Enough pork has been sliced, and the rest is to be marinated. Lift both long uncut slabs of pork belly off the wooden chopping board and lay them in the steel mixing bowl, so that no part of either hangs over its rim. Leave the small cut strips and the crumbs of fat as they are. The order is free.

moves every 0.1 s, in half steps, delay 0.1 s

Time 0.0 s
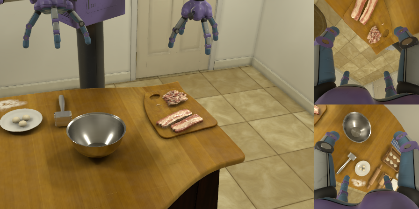C532 R419650587512588453403500476195t500390679i609500679m500609679r391500679 L550667644500600500410500457195t500610679i610500679m500390679r390500679

hold
Ri503500499r497500499
Ri513500494r487500494
Ri523500489r477500489
Ri526500486r474500486
Ri521500486r479500486
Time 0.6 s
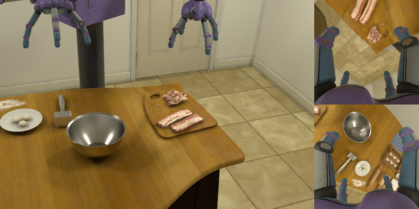C532 R419650587512588453403500476195t500390679i627500671m500609679r373500671 L550667644500600500410500457195t500610679i610500679m500390679r390500679

Ri514500489r486500489
Ri505500495r495500495
Ri506500494r494500494
Rt500501500m500499500
Rt500512500m500488500 L516500509500498500500
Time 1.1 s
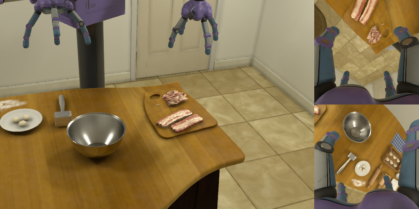C532 R419650587512588453403500476195t500390679i640500663m500609679r360500663 L550667644500600500410500457195t500610679i610500679m500390679r390500679

R502502501t500512500 L542498520499492502500
R506502502t500510499m500489499 L568496532499488502500
R506502502t500506500m500490500 L581496541499486502500
R504502501t500505500m500489500 L586496548499486502500
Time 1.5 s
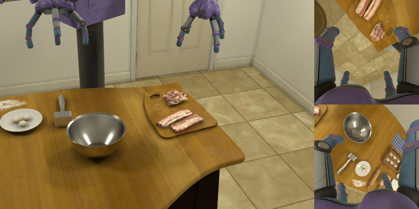C532 R420650588512587453403501476172t500404679i640500663m500595679r360500663 L561667649499600499413499451195t500610679i610500679m500390679r390500679

R504502501t500506500m500488500 L590496553499484502500
R504502501t500507500m500489500 L586496555500484500500
Rt500508500m500489500 L578498552498486499500
R503502499t500508500m500488500 L567498547498488499500
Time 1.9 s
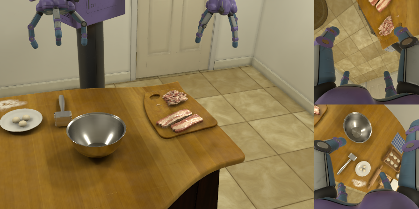C532 R420651588512588453403500476150t500412679i640500663m500581679r360500663 L579666660498600498419498441195t500610679i610500679m500390679r390500679

R504502501t500508500m500488500 L558500543499488502500
R504502501t500508500m500488500 L538500529500492500500
Rt500508500m500488500 L517500514
Rt500508500m500488500
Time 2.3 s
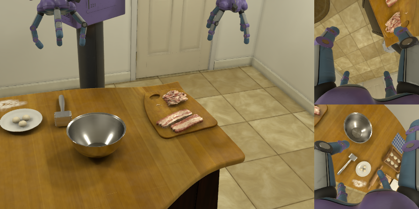C532 R421651588512588453403500476125t500423679i640500663m500567679r360500663 L590666668498600497423497436195t500610679i610500679m500390679r390500679

Rt500508500m500488500
Rt500511500m500488500
Rt500512500m500487500
Rt500512500m500487500
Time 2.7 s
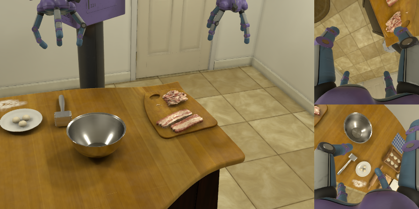C532 R421651588512588453403500476098t500435679i640500663m500552679r360500663 L590665668498600497423497436195t500610679i610500679m500390679r390500679

Rt500512500m500488500
R502500501t500512500m500494500
R506502502501498498500t500513500m500496500
R509506504502496497500t500513500
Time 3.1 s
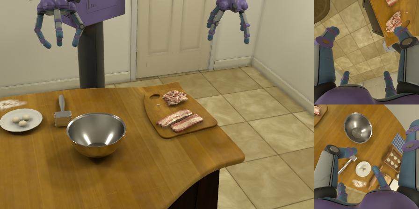C532 R421651588512588453403500476070t500451679i640500663m500540679r360500663 L590665668498600497423497436195t500610679i610500679m500390679r390500679

R514510505502494497500t500505498i505500496m500491497r495500496
R518512505503494495500t500503500i506500495m500499500r494500495
R522514508506492495500t500502500i503500497r497500497
R526516508507492493500i503500497r497500497
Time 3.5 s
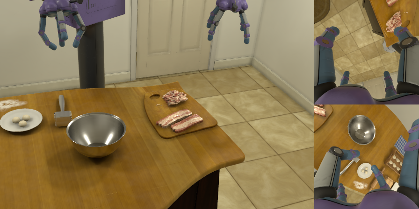C532 R425654589517588456404504471057t500459678i644500660m500536678r356500660 L590665668498600497423497436195t500610679i610500679m500390679r390500679

R531518512507490490500m500502500
R536518515508488488500 L500500500
R541522518509486487500
R544522521509486487500
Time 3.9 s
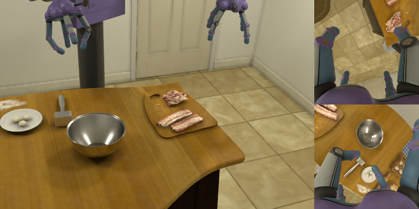C532 R432658592526589463407513464057t500461679i646500658m500538679r354500658 L589666667498600497423497436195t500610679i610500679m500390679r390500679

R547522523511486484500
R551522525513486482500
R556522529514486480500
R558518533515486479500
